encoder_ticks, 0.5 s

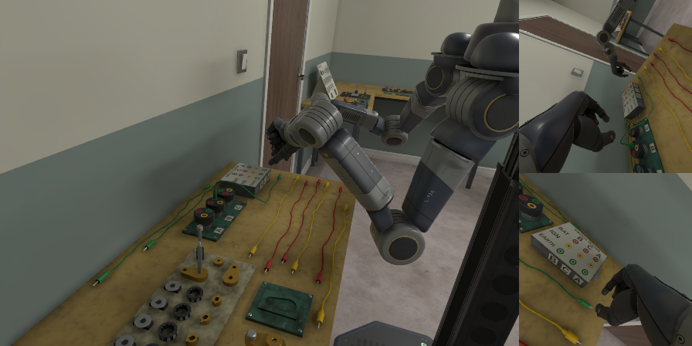R joints 54 44 -71 91 33 -67 15, 560 -235 884, 1 1 -100, 99 13 1, 9, tips 15 29 124, 15 64 126, 7 43 74, -10 40 66, -21 39 60. L joints 18 23 -1 113 58 -96 -75, 483 146 1031, 57 -18 -80, -15 94 -32, 8, tips 15 -30 125, 16 -64 126, 7 -44 74, -10 -40 66, -22 -39 59. Torso joints 603. Base. Camera 268 914 1333, 28 -87 -40, -94 -33 6
2666,2549,1246,3085,2424,1281,2224,9,15,29,124,15,64,126,7,43,74,-10,40,66,-21,39,60,2254,2307,2033,3338,2705,959,1196,8,15,-30,125,16,-64,126,7,-44,74,-10,-40,66,-22,-39,59,603,0,0,2048

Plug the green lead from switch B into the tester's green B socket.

2686,2521,1223,3065,2401,1318,2212,10,15,29,124,15,64,126,6,44,73,-10,41,65,-21,39,60,2251,2302,2031,3365,2705,950,1216,9,14,-30,125,15,-63,126,6,-44,73,-10,-40,66,-22,-39,59,601,0,0,2048
